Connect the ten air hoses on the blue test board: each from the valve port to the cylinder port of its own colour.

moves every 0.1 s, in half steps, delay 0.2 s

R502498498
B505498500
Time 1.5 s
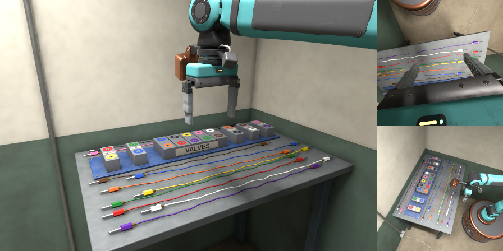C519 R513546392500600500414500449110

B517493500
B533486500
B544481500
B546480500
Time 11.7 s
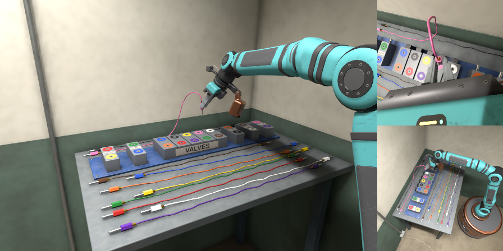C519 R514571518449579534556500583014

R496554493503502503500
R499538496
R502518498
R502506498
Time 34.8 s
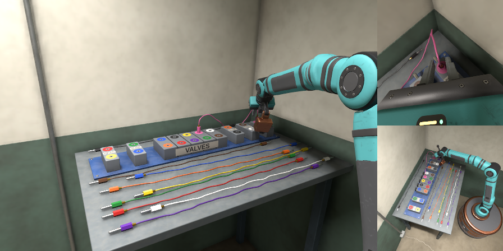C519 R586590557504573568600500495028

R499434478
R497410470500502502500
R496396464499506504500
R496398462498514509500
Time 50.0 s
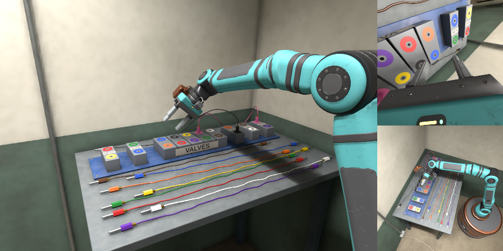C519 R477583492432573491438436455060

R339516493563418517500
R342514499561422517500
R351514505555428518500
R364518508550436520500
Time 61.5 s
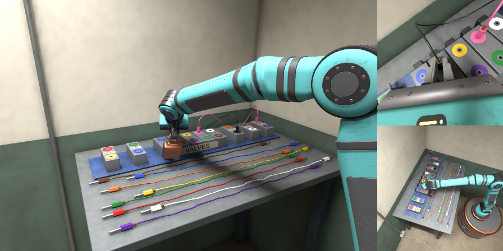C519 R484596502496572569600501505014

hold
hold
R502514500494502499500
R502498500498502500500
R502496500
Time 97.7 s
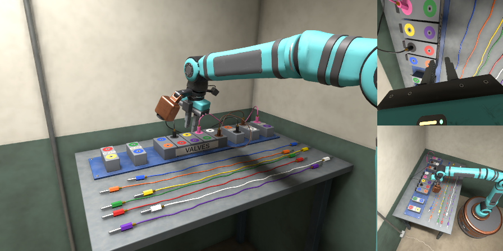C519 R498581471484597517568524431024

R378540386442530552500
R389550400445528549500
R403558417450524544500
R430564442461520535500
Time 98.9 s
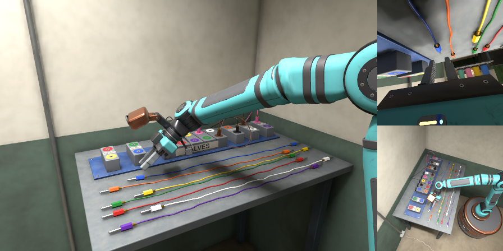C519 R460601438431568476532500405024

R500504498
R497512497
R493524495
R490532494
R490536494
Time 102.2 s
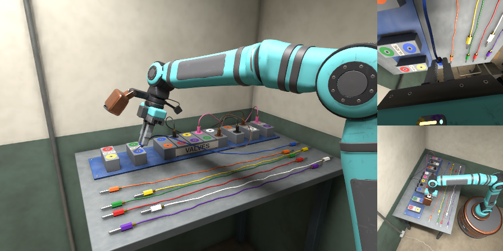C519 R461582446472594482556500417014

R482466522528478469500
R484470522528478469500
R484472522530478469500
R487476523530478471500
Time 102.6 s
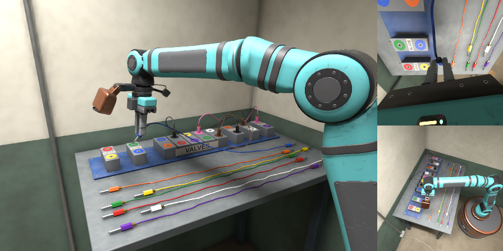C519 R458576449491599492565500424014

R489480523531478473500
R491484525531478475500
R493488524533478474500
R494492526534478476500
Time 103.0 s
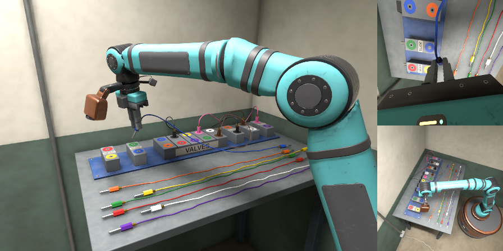C519 R455572454511599512576500435014

R496494526536478476500
R497496525536478478500
R497500525536476479500
R497504525535478482500
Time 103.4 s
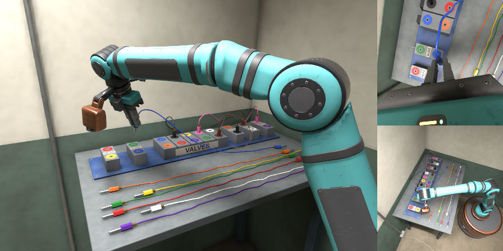C519 R454571459522592533584500445014

R499518523531480485500
R498536519528484488500
R499554513519488492500
R501560506511494495500
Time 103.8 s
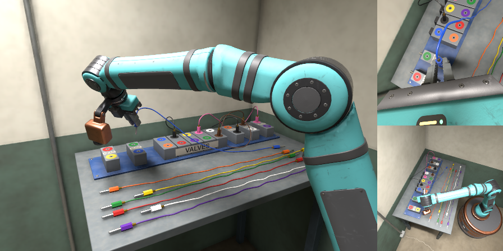C519 R453572463526580555590500457014

R502552502
R504536499
R502518500
hold
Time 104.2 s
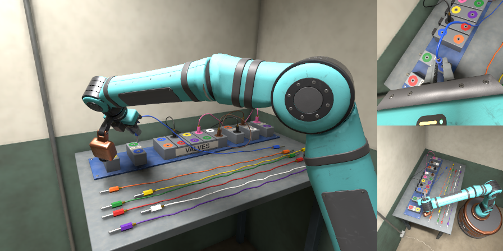C519 R452582465527573563592500461014

hold
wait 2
R502504500
R502512500
R502522502
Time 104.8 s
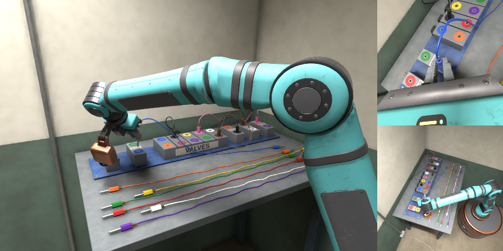C519 R452584465526573563592500461014

R502524502
R504526501
R504524499
R504524499
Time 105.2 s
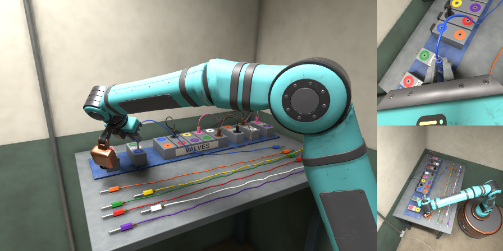C519 R452588465527573563592500461014

R502524500
R502526500
R502530500
R502536500498498500500
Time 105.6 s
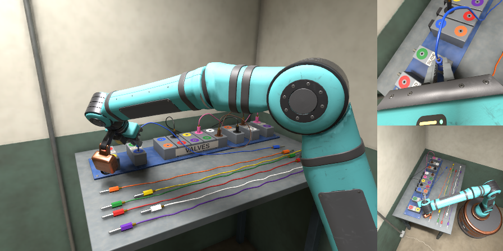C519 R452592465526573563592500461014

R502536500496498501500
R502542502492500502500
R503546503
R505540503
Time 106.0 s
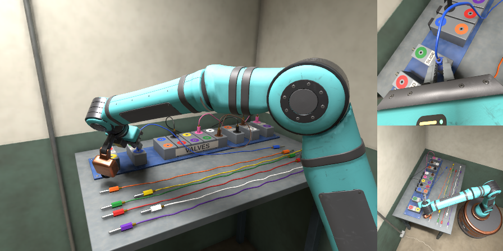C519 R452594465526572565593501462014

R505534503495500503500
hold
R504532501492500502500
hold
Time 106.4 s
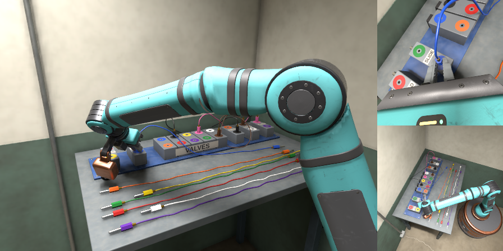C519 R452597465526573564592501462015

hold
R504514501496500501500
R502498500498500498500
R504494499
R504494499498500500510
hold
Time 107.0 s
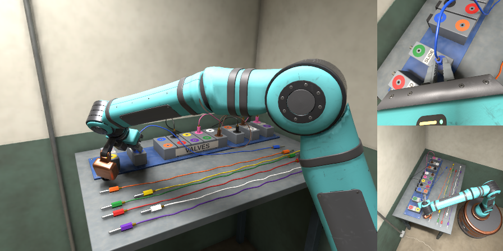C519 R452597465526573563592500462014

R504494499
R504494499500500500500
R502494498
R501482496
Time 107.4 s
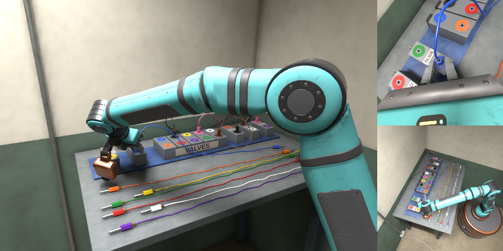C519 R452597465526573563592500462024

R498466490500502502500
R496440482501508506500
R493422477502514510500
R495412477506528517500
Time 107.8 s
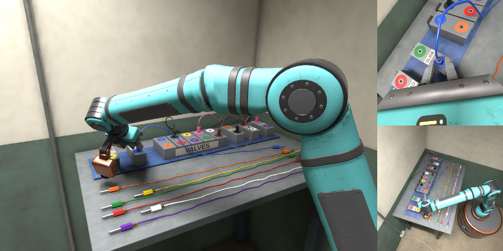C519 R452594464526573563592501461024

R504414481510542526500
R527426492516560535500
R557444506521572540500
R595468522527580545500
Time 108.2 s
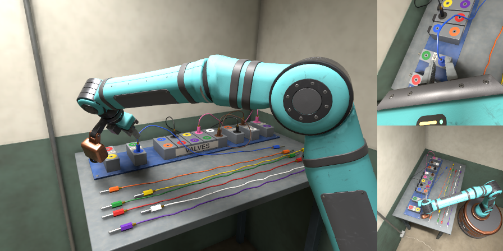C519 R451580461529574561583512446024

R625490535531584546500
R647504545533586546500
R657512551537588545500
R659516552538588543500
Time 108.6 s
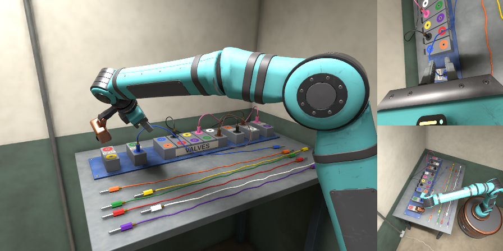C519 R467575465537574557543541419024

R661518552540586542500
R661516550542586540500
R661516550542586540500
R661516550543586537500
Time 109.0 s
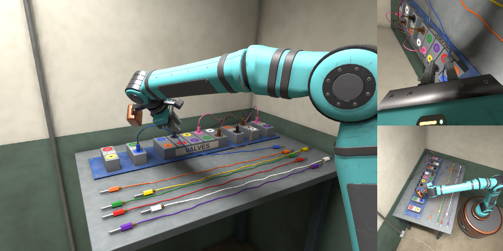C519 R494578474546573551486563423024

R663518551545584537500
R663518549547584535500
R662516547548584532500
R660516548548584530500
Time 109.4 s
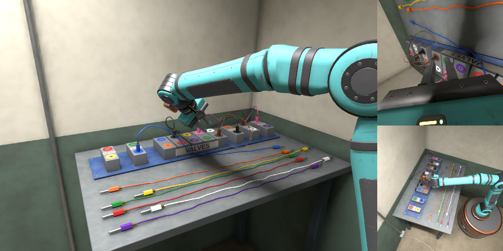C519 R522582483554572544439569461024

R660518548549584528500
R660516548551584527500
R660516544553582525500
R660518544554582523500
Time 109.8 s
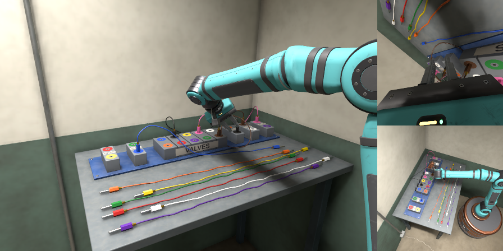C519 R549585491560572535421559517024

R655522541554582521500
R642528538553578519500
R622536532550572513500
R591544522545562508500
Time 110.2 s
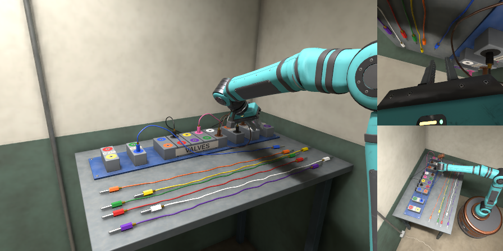C519 R576589499565571526436534569024

R563550515538552506500
R537546508530540504500
R523536503521528501500
R511524502512518499500
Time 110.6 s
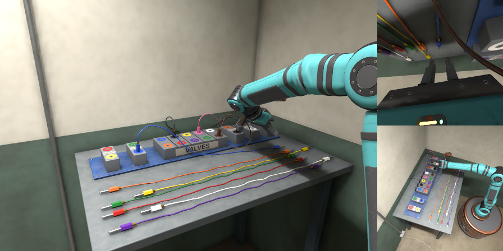C519 R592597503569570520464509593024

R504514499508510500500
hold
hold
hold
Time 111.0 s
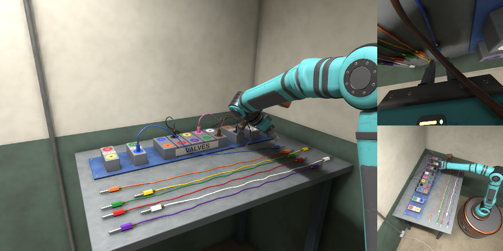C519 R594601503571568518475501597024

hold
hold
hold
R497498497
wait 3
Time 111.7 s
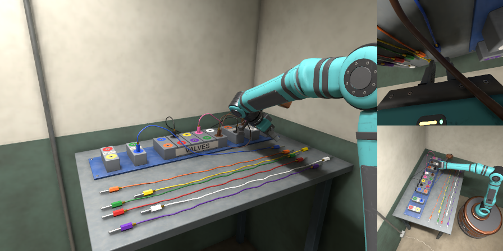C519 R594601503571569518475500597024

hold
R502504498
R506512499
R508524500
R510532500
R510534500
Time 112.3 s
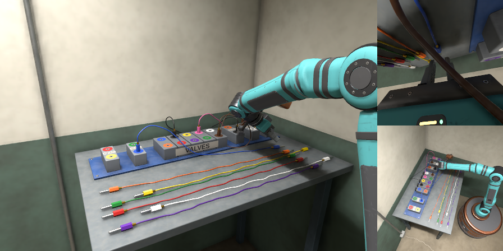C519 R594602503571569518475500597024

R508534498
R506528499502498500500
R502522500
R502510498
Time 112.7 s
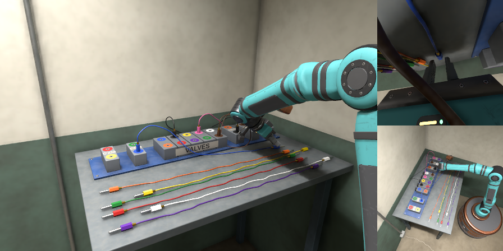C519 R595608504571569518475500597024

R500504498
hold
R500500498
R500500498500500500476
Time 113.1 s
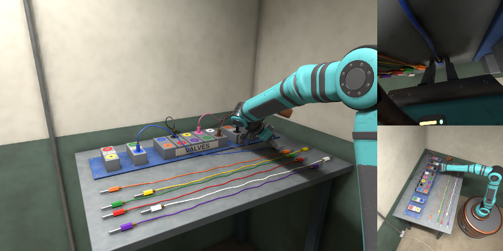C519 R596612504571568519474500597024

hold
hold
hold
hold
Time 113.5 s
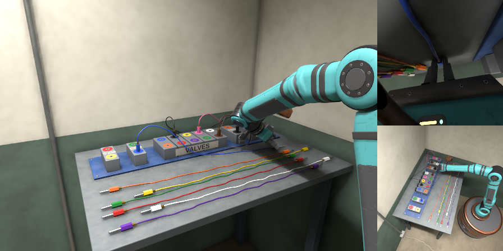C519 R596612503571568519474500597015

hold
R498492498498502502500
R493480497497504507500
R483458496497508513500
R471438490496512519500
R450426489496516528500
R430424489495520534500
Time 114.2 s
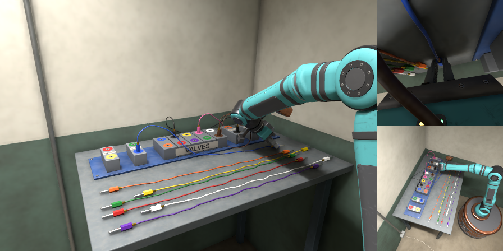C519 R595609504569571516476501597014

R408428490494522538500
R391434490495524540500
R383440490497524540500
R378442488497524542500
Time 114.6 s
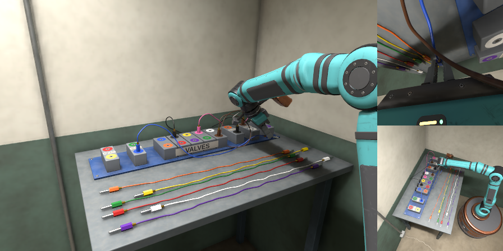C519 R584597502556582508487500599014

R377444489499524541500
R377446489501524543500
R377448489503524542500
R377450491503522542500
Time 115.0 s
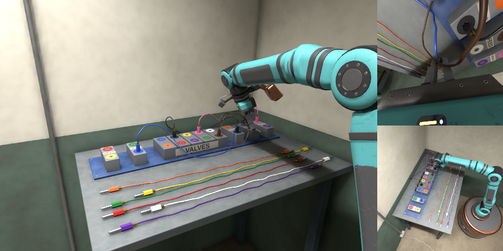C519 R564587500536593500501500600014

R379452490505522542500
R379456490505524542500
R379458490509524541500
R379460490509524541500
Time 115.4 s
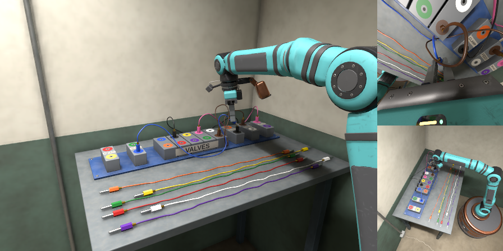C519 R543579499512599498515500599014

R379462490511524541500
R381466490513524540500
R383468491515524540500
R383472491515524540500
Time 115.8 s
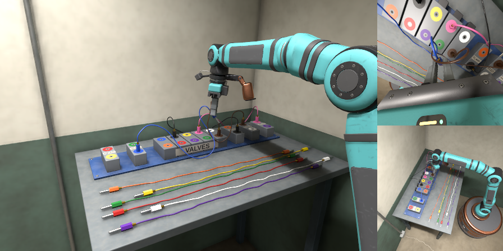C519 R522572498489599503529500596014

R383474491517524539500
R383474491519524537500
R383472491521522536500
R381470492522522536500
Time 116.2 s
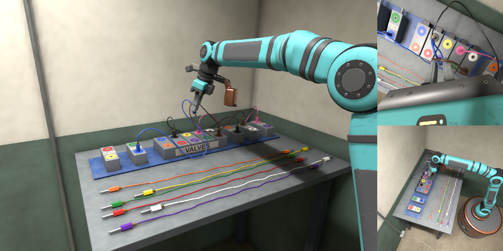C519 R502568497468594515542501591014

R383472490524518536500
R382472484527514531500
R496496493500500500500 B500500500
R509494494497494495500
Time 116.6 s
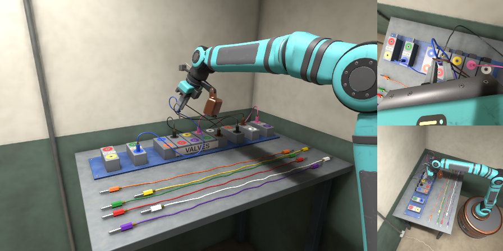C519 R489567498456585528556503583015

hold
hold
hold
hold
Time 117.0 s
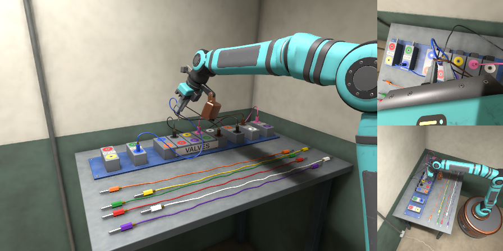C519 R488569498454583530562505579015

hold
R486484493
R488484492
R490486494
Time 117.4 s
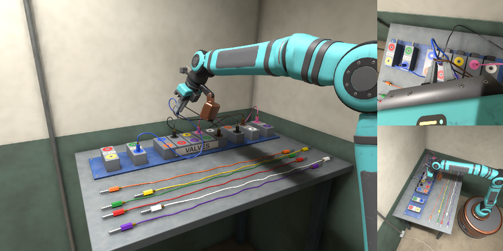C519 R488570498454583531562505578015

hold
R491486496
R490486494
R492488494
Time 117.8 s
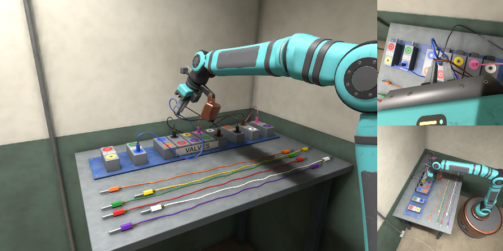C519 R488570498454583531562505579015

R492488494
R493488495
R497488495503492497500
R503486493503488493500
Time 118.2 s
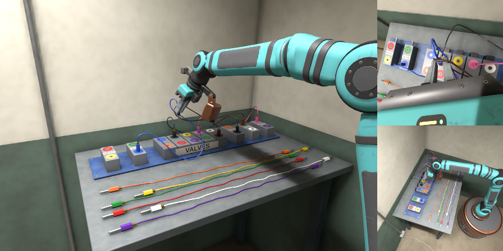C519 R489570498454583531561505579014

R517484492499482488500
R529482491496478482500
R545482490495472477500
R559488491492470473500
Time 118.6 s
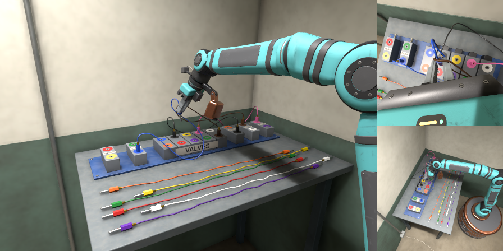C519 R491569497456585527557503582014

R572494494491470471500
R582504498489472470500
R586510501489474468500
R591516502489478468500
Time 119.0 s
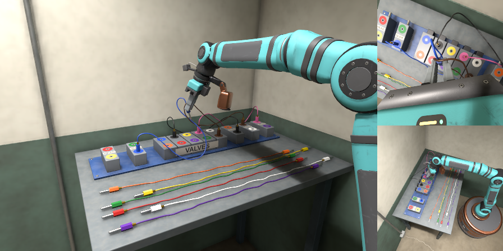C519 R500567496465592517542500591014

R591518502489480470500
R591522502491482469500
R591524504491482469500
R589526504491484469500
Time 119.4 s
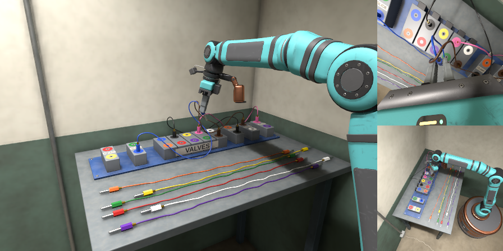C519 R515570497480598507530499595014

R589526504491484471500
R589528503493484471500
R589528503495482470500
R587528503495482470500
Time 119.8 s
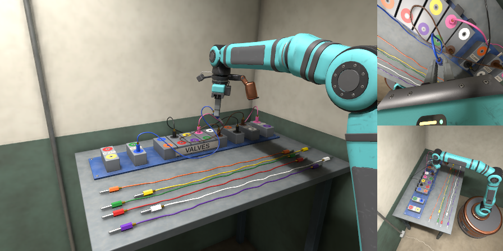C519 R530574498496600501520500598014

R585528503495484470500
R585530503495484470500
R583530504497484470500
R582528502498484472500
